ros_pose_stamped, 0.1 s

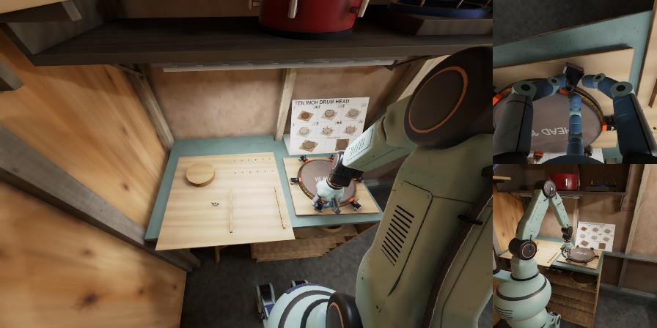R 345 -139 66, 0 0 -100, 67 75 0, 26, tips 0 -21 147, 18 10 147, -17 11 146. Base. Head -5 50. Camera 49 203 707, 64 -6 -77, -9 -100 0
pose: {position: {x: 0.3448, y: -0.1387, z: 0.0656}, orientation: {x: -0.357, y: -0.934, z: 0.001, w: 0.001}}
gripper: {position: 0.0255}
thumb: {thumb_x: 0.0000, thumb_y: -0.0215, thumb_z: 0.1467}
index: {index_x: 0.0175, index_y: 0.0101, index_z: 0.1466}
middle: {middle_x: -0.0173, middle_y: 0.0111, middle_z: 0.1464}
base: {forward: 0.0000, left: 0.0000, turn_left: 0.000}
head: {pan: -0.088, tilt: 0.872}

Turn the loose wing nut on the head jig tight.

pose: {position: {x: 0.3489, y: -0.1381, z: 0.0656}, orientation: {x: -0.561, y: -0.828, z: 0.001, w: 0.001}}
gripper: {position: 0.0249}
thumb: {thumb_x: 0.0000, thumb_y: -0.0205, thumb_z: 0.1463}
index: {index_x: 0.0175, index_y: 0.0099, index_z: 0.1463}
middle: {middle_x: -0.0173, middle_y: 0.0099, middle_z: 0.1460}
base: {forward: 0.0000, left: -0.0001, turn_left: 0.000}
head: {pan: -0.086, tilt: 0.872}
